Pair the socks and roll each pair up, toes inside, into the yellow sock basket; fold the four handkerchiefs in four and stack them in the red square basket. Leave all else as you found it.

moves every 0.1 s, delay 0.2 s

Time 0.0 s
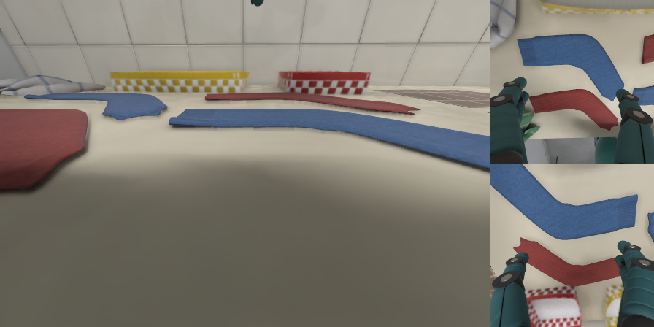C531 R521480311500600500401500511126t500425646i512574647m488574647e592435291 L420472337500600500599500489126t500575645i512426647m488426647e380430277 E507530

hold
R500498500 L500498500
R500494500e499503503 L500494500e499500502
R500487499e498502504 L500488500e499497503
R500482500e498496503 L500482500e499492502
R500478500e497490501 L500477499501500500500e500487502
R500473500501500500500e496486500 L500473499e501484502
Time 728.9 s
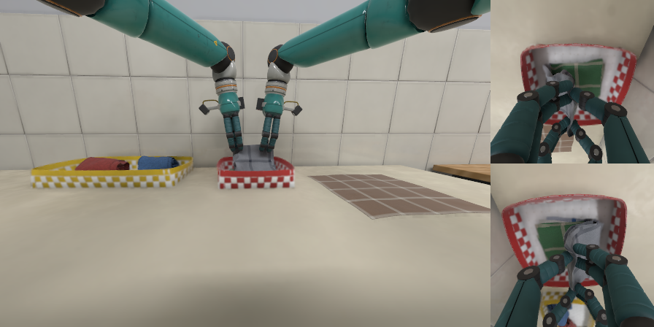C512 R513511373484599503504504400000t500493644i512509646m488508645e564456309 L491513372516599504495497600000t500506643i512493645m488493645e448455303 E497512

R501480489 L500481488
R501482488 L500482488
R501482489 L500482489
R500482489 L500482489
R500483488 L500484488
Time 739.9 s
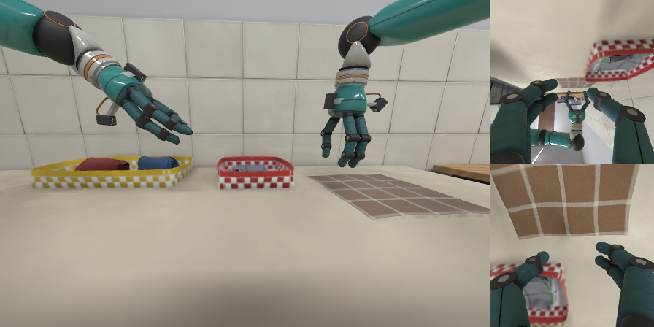C512 R553514343494600504505504400070t500456645i512543647m488543647e608449288 L465501330578562506497494600043t500531646i512471647m488470647e374455269 E497512

R519511482497500497500m500503500 L491502473495503485500e488508480
R512507489 L495501483497502491500
L498501494
hold
hold
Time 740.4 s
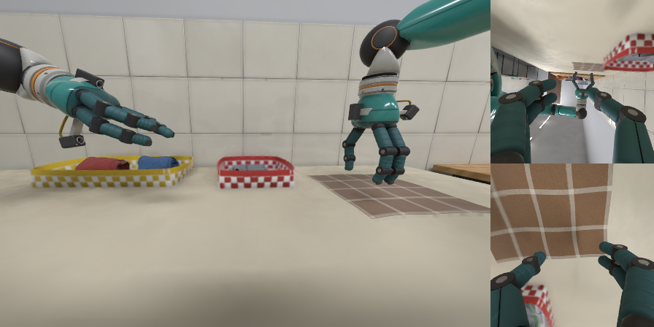C512 R562520334499600500505500400079t500451646i512547647m488547647e615449282 L461501317591541498501503600045t500532646i512469647m488469647e367459259 E497512

R500500500
hold
R500501500t500501500m500499500
R500504500
R500506500
R499506500
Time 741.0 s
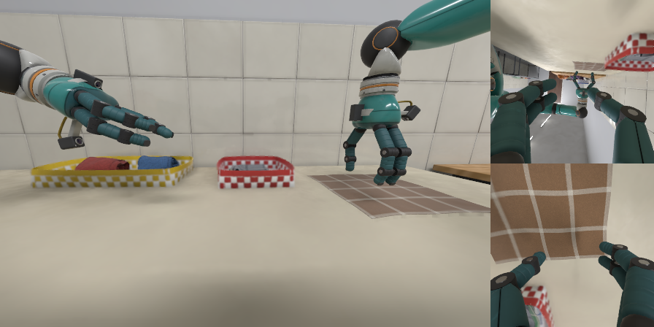C512 R562520334499600500505500400079t500452645i512547647m488547647e615449282 L461501317591541497502503600046t500532646i512469647m488469647e367459259 E497512

R499506500
R500506501
R500506501
R499506500t500504500i500497500m500497500
R499506500t500501500i500500499m500499500
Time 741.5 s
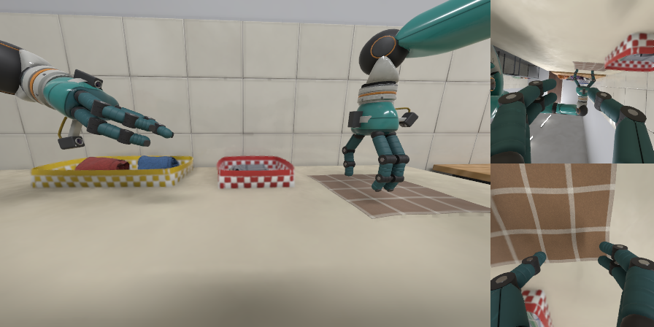C512 R562523334499600500505500400078t500452645i512547647m488547647e615450283 L461501317591541497502503600046t500532646i512469647m488469647e367459259 E497512

R500506500t500504500i500497500m500497500
R500506501500499500500t500499500i500500499m500501500
R500506501i500500501
R500505500t500499500i500499500m500501500
R500505500i500499500m500499500
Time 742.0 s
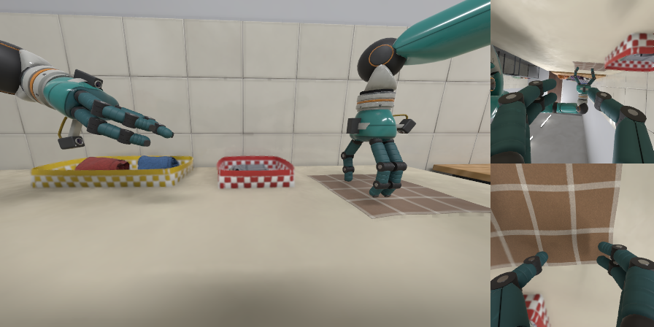C512 R562526334499600500506500400074t500454645i512545646m488545647e614451284 L461501317591541497502503600046t500532646i512469647m488469647e367459259 E497512

R499506500m500499500
R499506500
R500506500
R500506501
R500506501
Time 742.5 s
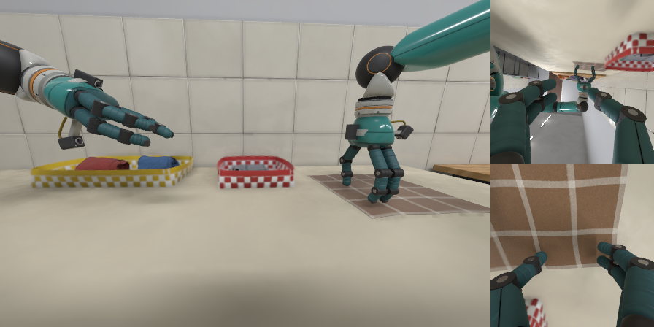C512 R561529334499600500506500400074t500454645i512545646m488545647e614452284 L461501317591541497502503600046t500532646i512469647m488469647e367459259 E497512

R500505500
R500504500
R500503500500499500500
R500500500500500500500
hold
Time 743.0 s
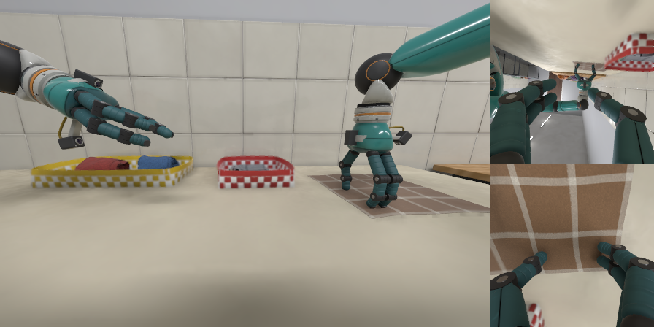C512 R561532334499600500506500400074t500454645i512545646m488545647e614454285 L461501317591541497502503600046t500532646i512469647m488469647e367459259 E497512

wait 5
R500501500
R500502500
R500503500
hold
R500503500
Ri500499500m500499500
Rt500505500i500495500m500495500
R500504500
R500503500
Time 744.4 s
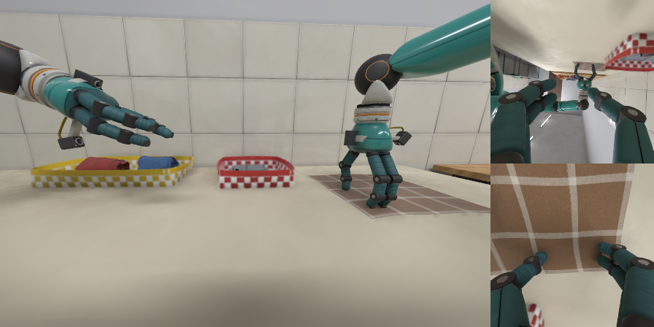C512 R561532334499600500506500400074t500454645i512545646m488545646e614454285 L461501317591541497502503600046t500532646i512469647m488469647e367459259 E497512

Rt500504500i500497500m500496500
Rt500508499i500494500m500493500
Rt500511499i500491500m500491500
Rt500510499i500491500m500491500
Rt500509499i500490499m500491499
Rt500508499i500491499m500491499
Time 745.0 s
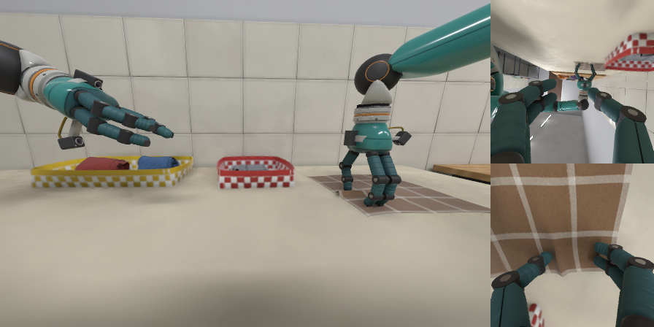C512 R561532334499600500506500400058t500463645i512538646m488538646e614454285 L461501317591541497502503600046t500532646i512469647m488469647e367459259 E497512

R500503500t500508499i500492499m500492499
Rt500507499i500493500m500493500
R500503500t500506499i500493500m500493500
Rt500505500i500494500m500494500
Rt500505500i500495500m500495500
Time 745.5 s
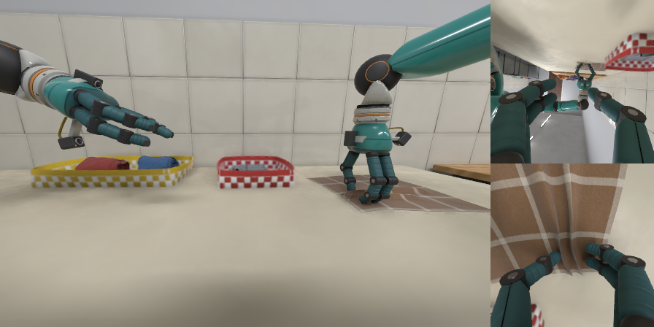C512 R561532334499600500506500400033t500476643i512526645m488526645e614454285 L461501317591541497502503600046t500532646i512469647m488469647e367459259 E497512

R501503500t500504500i500495500m500495500
Rt500504499i500495500m500495500
R500504499t500504499i500495500m500496500
Rt500504500m500496500
R500503500500499500500i500497500
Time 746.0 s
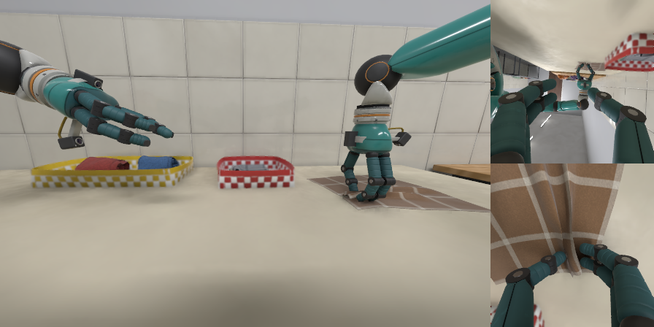C512 R561532335499600500506500400018t500482643i512518645m488518644e614454285 L461501317591541497502503600046t500532646i512469647m488469647e367459259 E497512

Rt500503500i500497500m500497500
Rt500503499i500497500m500497500
hold
Rt500503499i500498500m500497500
Rt500503500
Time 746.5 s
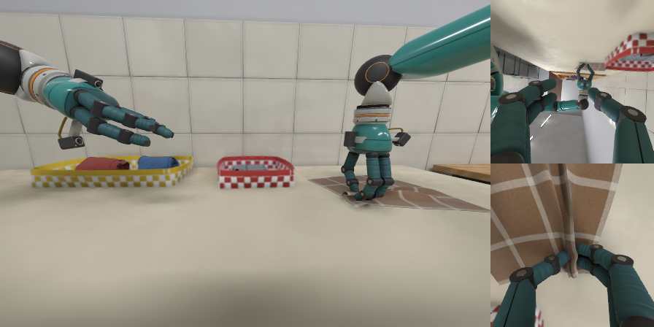C512 R561533335499600500507500400009t500487642i512512644m488513644e614454285 L461501317591541497502503600046t500532646i512469647m488469647e367459259 E497512

Ri500498500
hold
Rt500503499i500498500m500497500
Ri500498500
hold
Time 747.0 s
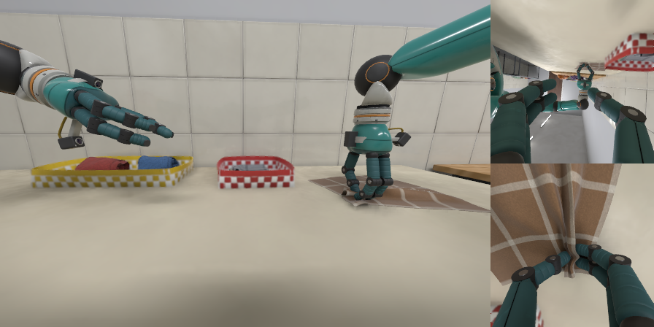C512 R561533335499600500507500400005t500489643i512510644m488512644e614454285 L461501317591541497502503600046t500532646i512469647m488469647e367459259 E497512

Ri500498500m500497500
Rt500503500
hold
Rm500497500
R501504499t500504499i500498500m500496500
hold
R500500500t500506498i500496499m500495499
R500499500t500507497i500495498m500494498
R500498500500500499500t500508497i500495498m500493498
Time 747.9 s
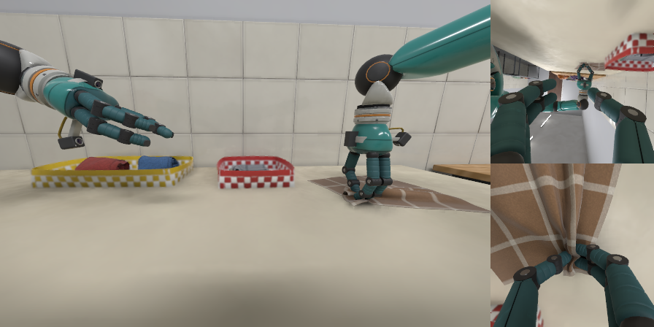C512 R561532334499600500507500400002t500490643i512508645m488510645e614454285 L461501317591541497502503600046t500532646i512469647m488469647e367459259 E497512

R500496499i500495498m500494498
R500493499
R499490500t500506498
R498486500
R497479498500500501500m500495498
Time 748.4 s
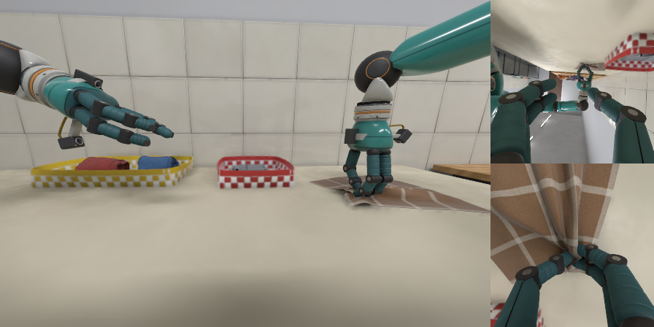C512 R561531334500600500507500400000t500493642i512507644m488507644e614453285 L461501317591541497502503600046t500532646i512469647m488469647e367459259 E497512

R496473497501500502500i500494498m500494498
R495468496501500503500t500506497
R494465496501500504500
R493464495501501504500t500507497e503485491
R490463494501500504500
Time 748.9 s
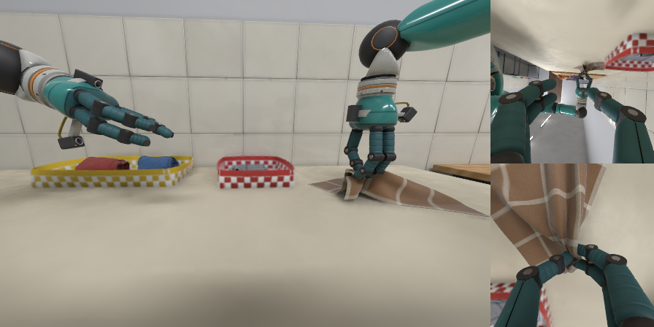C512 R559518333497600502507502400000t500494643i512507644m488507645e615450282 L461501317591541497502503600046t500532646i512469647m488469647e367459259 E497512

R487464492502500504500m500494498
R484465490502501505500
R482465489502501506500
R480465489502500506500
R480465488501500505500i500493498
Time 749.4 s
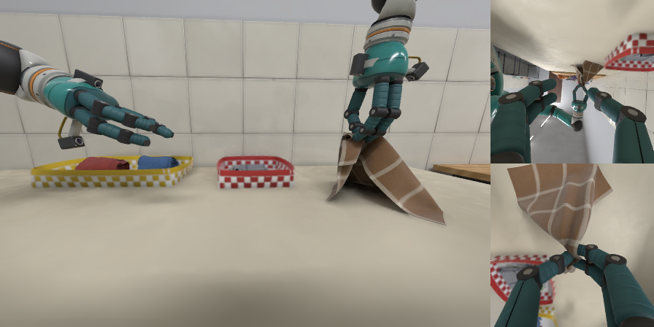C512 R553499329489599505506505400000t500494643i512507645m488507645e616443278 L461501317591541497502503600046t500532646i512469647m488469647e367459259 E497512

R480466488501501505500
R478468489502501506500e496486497
R477471489502501506500t500508497m500494498e494487499
R474476490501500505500
R471482491500500504500
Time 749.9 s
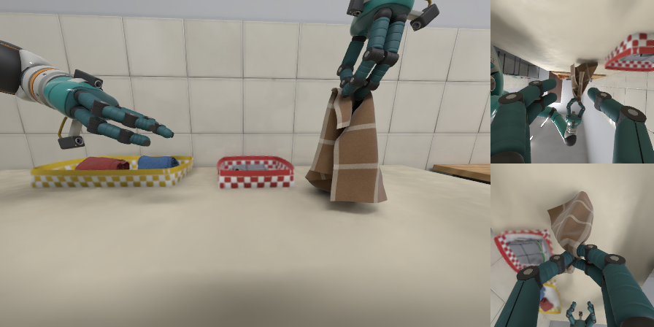C512 R542481323479597509504510401000t500493643i512506645m488506645e615437277 L461501317591541497502503600046t500532646i512469647m488469647e367459259 E497512

R469486493499500504500i500493497m500493497
R468489493499499504500t500508496i500492497
R467490494500499504500
R467490494500500504500e482491511
R467490493499500504500e482490510
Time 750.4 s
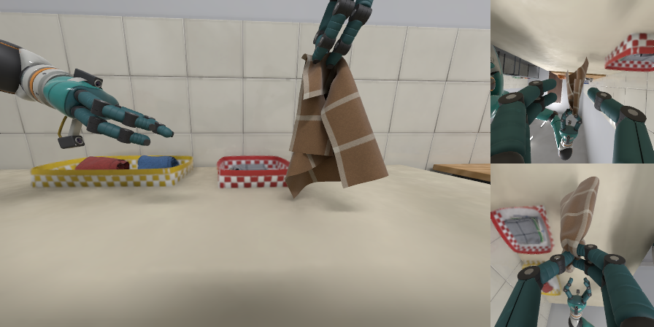C512 R527471318472596509503510401000t500494644i512507645m488506645e608433281 L461501317591541497502503600046t500532646i512469647m488469647e367459259 E497512

R468490493499500504500e481491510
R468490493500500504500e480492510
R470490494500500503500e481493509
R481493496500500502500
hold
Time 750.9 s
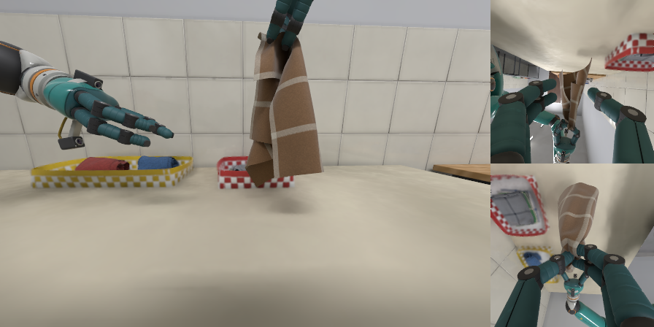C512 R509466314466594508503509400000t500494644i512506646m488506645e598429287 L461501317591541497502503600046t500532646i512469647m488469647e367459259 E497512

R500500500
hold
hold
hold
hold
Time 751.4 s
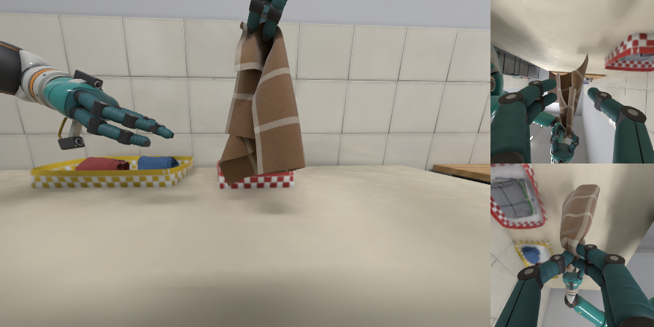C512 R504464313464593508503509400000t500494644i512506646m488506645e595428289 L461501317591541497502503600046t500532646i512469647m488469647e367459259 E497512

hold
hold
hold
hold
hold
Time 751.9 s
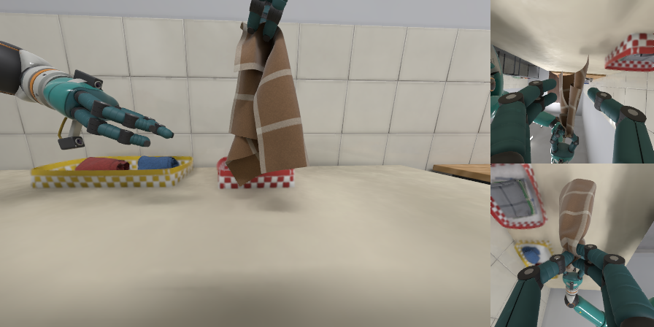C512 R504464313464593508503509400000t500494644i512506646m488506645e595428289 L461501317591541497502503600046t500532646i512469647m488469647e367459259 E497512

hold
hold
hold
hold
hold
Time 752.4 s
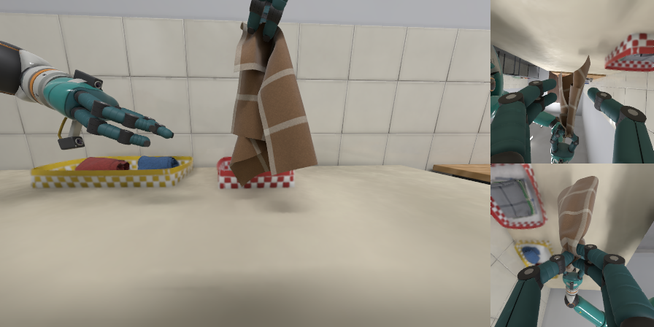C512 R504464313464593508503509400000t500494644i512506646m488506645e595428289 L461501317591541497502503600046t500532646i512469647m488469647e367459259 E497512

hold
hold
hold
hold
hold
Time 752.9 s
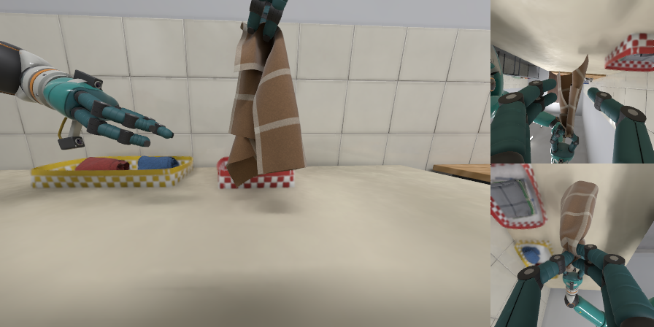C512 R504464313464593508503509400000t500494644i512506646m488506645e595428289 L461501317591541497502503600046t500532646i512469647m488469647e367459259 E497512

hold
hold
hold
hold
hold
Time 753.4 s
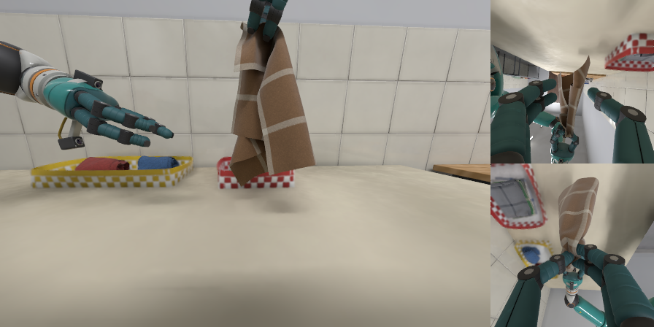C512 R504464313464593508503509400000t500494644i512506646m488506645e595428289 L461501317591541497502503600046t500532646i512469647m488469647e367459259 E497512

hold
hold
hold
hold
hold
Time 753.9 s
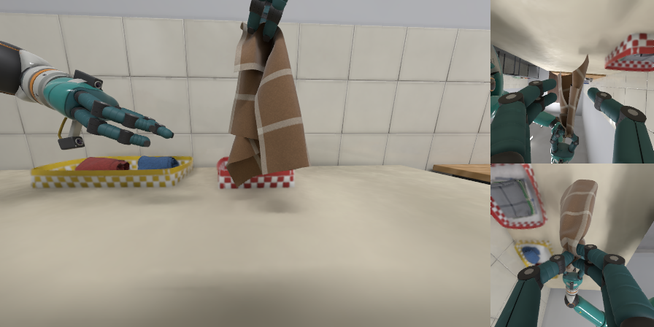C512 R504464313464593508503509400000t500494644i512506646m488506645e595428289 L461501317591541497502503600046t500532646i512469647m488469647e367459259 E497512

hold
hold
hold
L501499500t500499500i500502500m500501500
L505496499498500498500
L510491498496499495500i500501500
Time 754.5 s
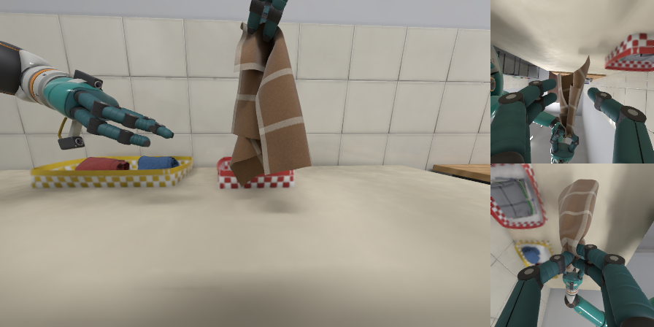C512 R504464313464593508503509400000t500494644i512506646m488506645e595428289 L461501317591541497502503600046t500532646i512469647m488469647e367459259 E497512

L515488497494499493500t500495499i500503499m500503499
L518485496494499492500t500497500i500503500m500503500
L520483496493499491500t500496499i500504499
L520482495492499490500t500498500i500503500m500502500
L521481495492499490500t500497500
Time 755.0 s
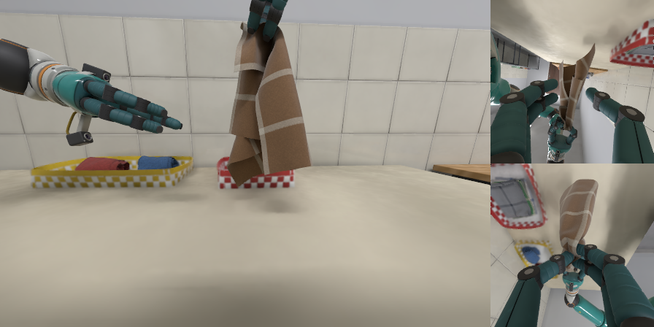C512 R504464313464593508503509400000t500494644i512506646m488506645e595428289 L467496315595532495501510599039t500528645i512472647m488472646e368460261 E497512

L522481495492499490500t500493498i500505499m500505499
L523482495492498490500t500499500i500501500m500501500
L522483496492498490500t500495499i500504499m500504499
L520483496492499491500t500501501i500499501m500499501
L518484496493499491500t500497500i500503500m500503500
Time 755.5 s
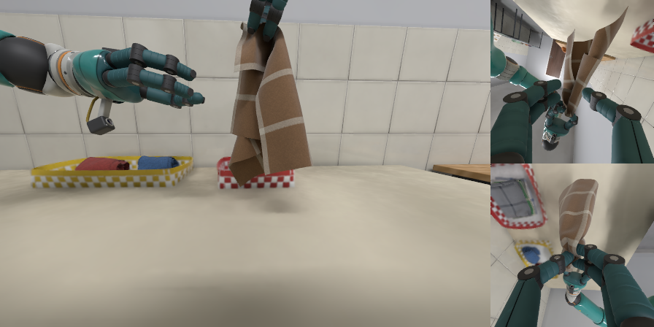C512 R504464313464593508503509400000t500494644i512506646m488506645e595428289 L479486313599514494502525597030t500523644i512477646m488475646e370463264 E497512

L516486496494499492500t500500501i500502501m500502501
L513490497495499494500t500498500i500502500m500502500
L507494499t500493498i500505499m500505499
L502498499t500501500i500501500m500501500
Lm500501500
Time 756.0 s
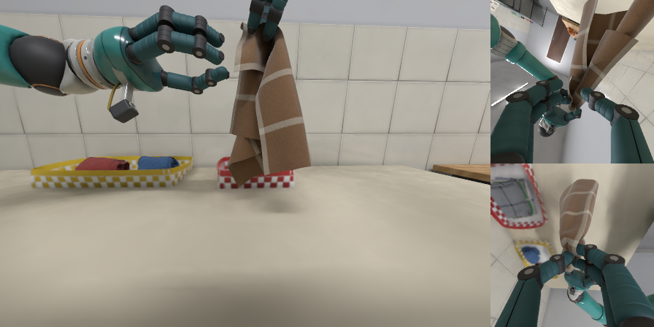C512 R504464313464593508503509400000t500494644i512506646m488506645e595428289 L488477311600499496504536593026t500521645i512479647m488478647e372468268 E497512

Li500498501
hold
L504500500i500499500
L508500500
L511500500
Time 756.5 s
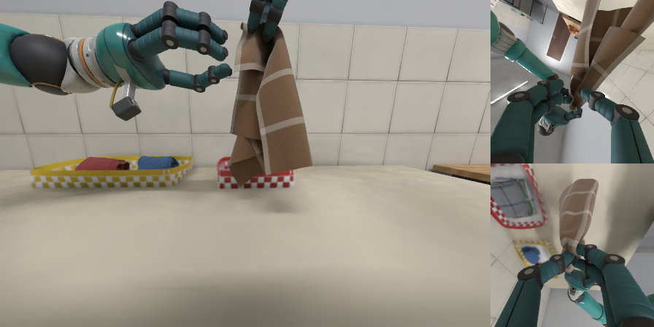C512 R504464313464593508503509400000t500494644i512506646m488506645e595428289 L489477311600498496505536593026t500522645i512479647m488479646e372468268 E497512

L512500500e507501509
L513500500e508500510
L513499500e508501510
L511499500e505502507
L509500500e505503506
